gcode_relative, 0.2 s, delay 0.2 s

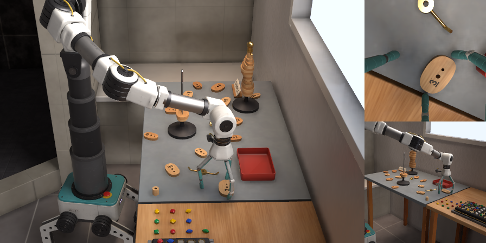R 644 -414 16, -1 0 -100, 99 13 -1, 112, tips 0 -62 200, 54 31 199, -54 31 200. Base. Camera 719 -1942 1285, -12 83 -54, 99 14 0

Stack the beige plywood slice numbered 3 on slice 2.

G91 G1 X0.0 Y0.0 Z0.0 A0.0 B0.0 C0.0 S100.6
M100 (index) -11.8 -7.1 -0.1
M100 (middle) 11.1 -6.1 0.1
